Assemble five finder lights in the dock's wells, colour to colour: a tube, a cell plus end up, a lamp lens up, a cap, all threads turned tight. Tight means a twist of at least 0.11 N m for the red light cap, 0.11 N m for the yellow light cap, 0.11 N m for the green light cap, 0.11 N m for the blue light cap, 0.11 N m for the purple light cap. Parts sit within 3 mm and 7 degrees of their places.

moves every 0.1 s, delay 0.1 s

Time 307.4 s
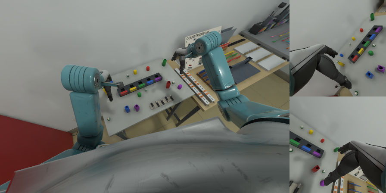C560 R552600367500600500476500597096t515488623i521606624m504606625e593588291 L461594320500600500524500403096t515512623i521394624m504394625e450601253

hold
B500495505
B500483516
B501468530
B503455542
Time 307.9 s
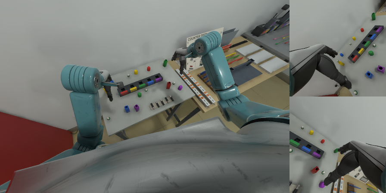C560 R553600367500600500476500597096t515488623i521606624m504606625e592588289 L461594320500600500524500403096t515512623i521394624m504394625e449601254

B503447548
B503447549
B503454543
B502466533
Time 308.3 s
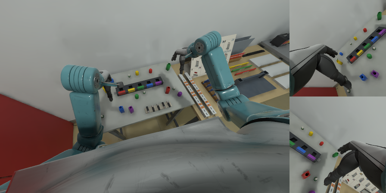C560 R552601367500600500476500597096t515488623i521606624m504606625e592588291 L460593320500600500524500403096t515512623i521394624m504394625e450601253

B501482518
hold
hold
hold
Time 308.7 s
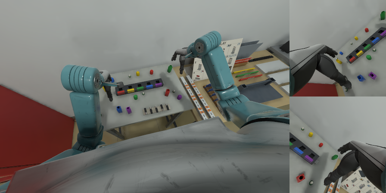C560 R552600367500600500476500597096t515488623i521606624m504606625e594588291 L461594320500600500524500403096t515512623i521394624m504394625e451601253

hold
hold
hold
hold
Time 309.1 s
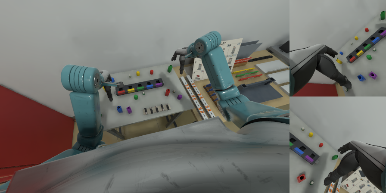C560 R552600367500600500476500597096t515488623i521606624m504606625e593588291 L461594320500600500524500403096t515512623i521394624m504394625e450601253

R500502500 L500502500e495502501
R500509500e502507501 L500508500e494508502
R500517500e503515502 L500516500e498516502
R500524500e503521501 L500524501e504523499
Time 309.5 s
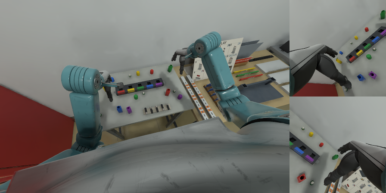C560 R553601366500600500476500597096t515488623i521606624m504606625e594586290 L461594319500600500524500403096t515512623i521394624m504394625e449600252

R500528501e503523500 L500530502499500500500e505526496
R500527500e503522501 L500530501e502525497
R500524500e503521502 L500529501498500499500e500524499
R500520500e503520503 L499525502e500523502
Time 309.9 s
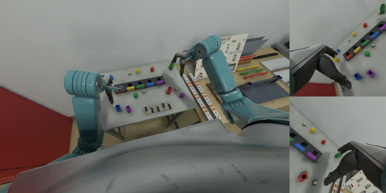C560 R553603364500600500476500597096t515488623i521606624m504606625e596588288 L461597317500600498524498403096t515512623i521394624m504394625e451602249

R500520500e503520503 L499526502498500500500e500523502
R500520500e503520503 L500526502498500500500e500523502
R500518500e503520504 L500525501e500522503
R500512500e504517506 L500517501e500520507
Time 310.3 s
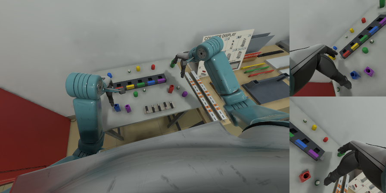C560 R554601361500600500476500597096t515488623i521606624m504606625e598586286 L462599314501600496524496403096t515512623i521394624m504394625e452601247

hold
hold
hold
R500501499 L499502500499500500500
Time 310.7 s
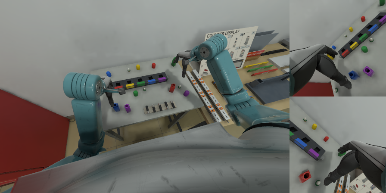C560 R554600360500600500476500597096t515488623i521606624m504606625e599586286 L462597314501600496524496403096t515512623i521394624m504394625e452602248

hold
L500501500
R499501498500502500500t500506501i500494501m500494500
R498502495500506500500t500511501i500489501m500488500
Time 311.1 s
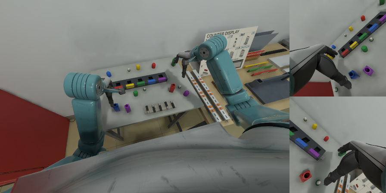C560 R554600359500600500478500598095t515492624i521601625m504603625e599586286 L462598314501600495524495403096t515512623i521394624m504394625e452602248

R496505491500510500500t500511501i500488501m500488500
R495507487500512500500t500512500i500488500m500488500
R493509482500514500500t500512500i500489500m500488500
R491512478500516500500t500512500i500490500m500488500
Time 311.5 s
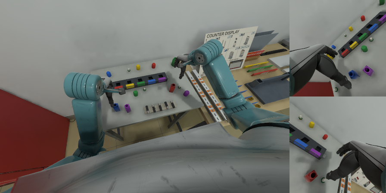C560 R552603354500600500494500600068t515505624i521587626m504588625e596590283 L462598314501600495524495403096t515512623i521394624m504394625e452602248

R490514477500517500500t500512500i500489500m500488500
R491514479500516500500t500503500i500498500m500499500
R493513482499514499500t500508499i500495499m500498499
R494513486499512499500t500502500i500497500m500497500
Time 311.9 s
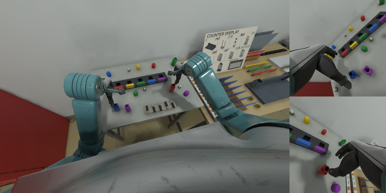C560 R548608346500600500517500599050t515515624i521579625m504581625e591596278 L462598314501600495524495403096t515512623i521394624m504394625e452602248

R496512490500509500500t500502500i500497500m500497500
R498509494500506500500t501508499i500493499m500495499
R499506498500503500500t500502500i500498500m500499500
Rt500499500i500502500
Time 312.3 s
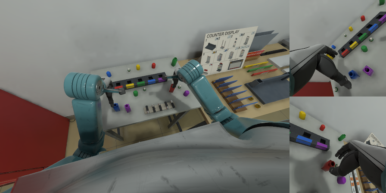C560 R547612343500600500526500596038t516521624i521573625m504576625e588598275 L462598314501600495524495403096t515512623i521394624m504394625e452602248

R500501500
Ri500502500
hold
R500502500t500503500i500497500m500497500
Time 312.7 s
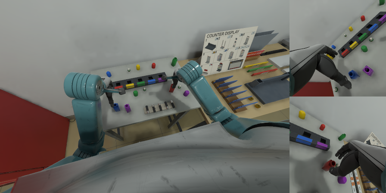C560 R547612343500600500526500596044t515518624i521576625m504576625e588598275 L462598314501600495524495403096t515512623i521394624m504394625e452602248

R500513501500501500500t500504500i500495500m500495500
R501522501t500504500
R500523500t500504500i500495500m500495500
R500518500t500503500i500496500m500495500
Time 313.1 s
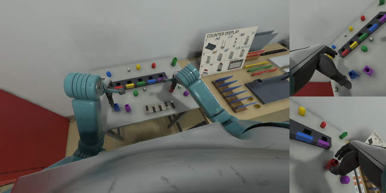C560 R547619343500600500527500596034t515522624i521571625m504571625e589599271 L462598314501600495524495403096t515512623i521394624m504394625e452602248

R500510499t500503500i500496500m500495500
Rt500503500i500496500m500495500
R500500500t500504500i500496500m500495500
Ri500496500m500495500
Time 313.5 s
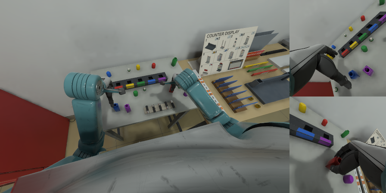C560 R547622343500600500527500596025t516525624i521566625m504565625e589599270 L462598314501600495524495403096t515512623i521394624m504394625e452602248

Rt499499500i500495500m500498500
Rt499501500i500499500
Rt500508498i500497499m500498499
Rt501515496i500494498m500496498
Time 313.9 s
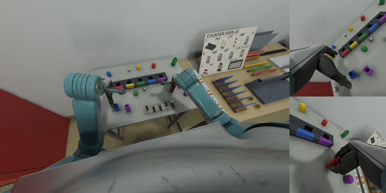C560 R547622343500600500527500596022t515526624i521564625m504563625e589599270 L462598314501600495524495403096t515512623i521394624m504394625e452602248

Rt502518495i500491497m500495498
Rt501516496m500494498
Ri499490497 Lm500501500
R494495501500498500500 L496501504501506500500t500494501i500506501m500506500e488500502
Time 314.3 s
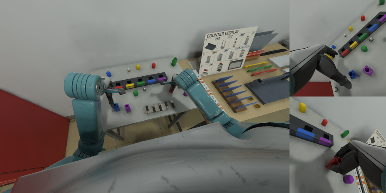C560 R547622343500600500527500596021t515527624i521563625m504563625e589599270 L462598314501600495524495403096t515512623i521394624m504394625e452602248

R485486501500495500500 L491503511501515500500t500489501i500511501m500512500e469499506
R468481503500493500500 L481506522501524500500t500489501i500512501m500512500e449495511
R451481504500491500500 L472509532501531500500t500488500i500512500m500512500e435488513
R440484506500489500500 L466512538501534499500t500488500i500511500m500512500e431480514
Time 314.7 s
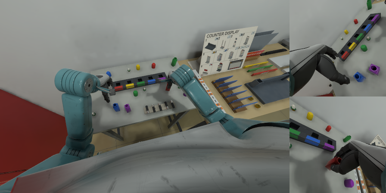C560 R531615344500600500516500599021t515527624i521563625m504563625e581599277 L453601324498600496487496401071t515497624i521411626m504410625e433600252

R437486506500489500500 L462512541501534498500t500488500i500510500m500512500e444477514
R436488505500490500500e456493527 L462513542501534498500t500488500i500511500m500512500
R435489505500490500500e463485532 L462514543502534499500t500497500i500502500m500501500
R437491506500490500500e470479535 L464514540502533499500t500492499i500505499m500502499
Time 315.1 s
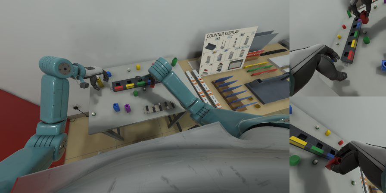C560 R505610347501600500501500600021t515527624i521563625m504563625e564596290 L438607342499600498442497419051t515486624i521420626m504420625e415590260

R440493506500491501500e467480527 L467515537502531498500t500498500i500503500m500503500
R441495505499491501500e461484517 L474515530502528498500t500499500i500502500m500501500
R438496505500490501500e456484511 L483513520502522499500t500494500i500505500m500504500
R436498505500489501500e458478512 L490509511501515500500t500499500i500501500m500501500
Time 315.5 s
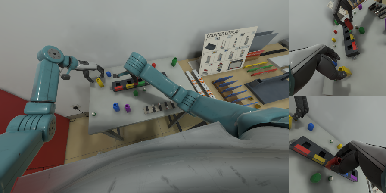C560 R482608349501600500489500599021t515527624i521563625m504563625e547588299 L429611352501600499418500443044t515482624i521424625m504422625e412577272

R435502505500489501500e464469518 L496505504501508500500t500493499i500505499m500503499
R445507504500490501500e473468519 Lt500502500i500498500m500500501
R463513503500491501500e485478513 L500501500500500501500m500500501
R480513502500494502500e494489507 L500500500m500499500
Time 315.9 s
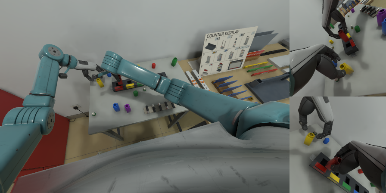C560 R459611350501600500473500596021t515527624i521563625m504563625e535576305 L428613353500600500414500449042t515481624i521424625m504424626e412575275

R493508502500497502500
R499503501 Lt500501500
hold
hold
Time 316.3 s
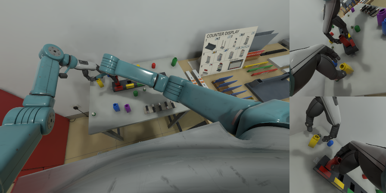C560 R458612351500600500472500596021t515527624i521563625m504563625e535575306 L428613353500600500414500449044t515482624i521424625m504423625e412575275

R500501500501500500500 L500511499500499500500t500498500i500502500m500502500
R500503500502500500500e502498503 L501521499500498500500t500495500i500505500m500504500
R500506500502500500500e503497504 L501523499500498500500m500504500
R501507501e503497503 L501518499t500496500i500505500m500504500
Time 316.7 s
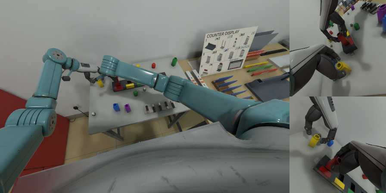C560 R458614351500600502472498596021t515527624i521563625m504563625e536575307 L428619353500600500415500447036t515479624i521428625m504427625e413577273

R501509500e502498502 L500510499t500496500i500505500m500504500
R500511499e501498502 L500503500i500505500m500504500
R500511500e501499502 Lt500496500i500505500m500504500
R500510500e501498502 Lt500496500i500505500m500504500
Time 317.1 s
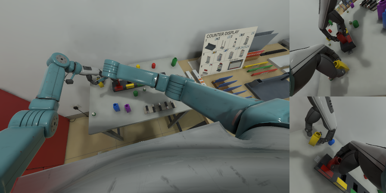C560 R458618351500600502472498596021t515527624i521563625m504563625e536574308 L428622353500600500415500447026t515474624i521434625m504432625e414577273

R500507500e501497503 Lt500496500i500505500m500504500
R500505500e500497503 Lt500501500i500501500m500504500
Lm500505500
Lt500493499i500505499m500501500
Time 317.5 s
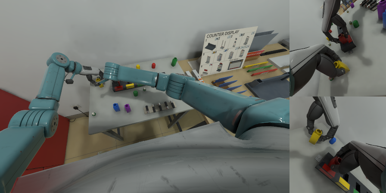C560 R458620351500600502472498596021t515527624i521563625m504563625e537573309 L428622353500600500415500447024t515475625i521436626m504436625e414577273

Lt501485497i500509498m500501499
Lt501480494i499511496m500502498
Lt501483495i499511496m500504498
R500501500500501500500t501508499i500495499m500497499 Lt502483495i499513496m500506498
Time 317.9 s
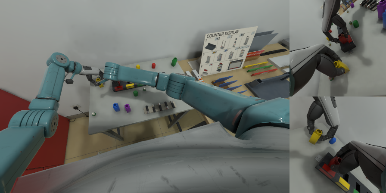C560 R458620351500600502472498596021t515527624i521563625m504563625e537573309 L428622353500600500415500447021t515472624i521436625m504435625e414577273

Rt499500500i500499500m500499500e499497502
R500501500500501500500t500499500i500501500m500501500
Rt500499500i500502500m500502500
R500500500t500498500i500502500m500503500
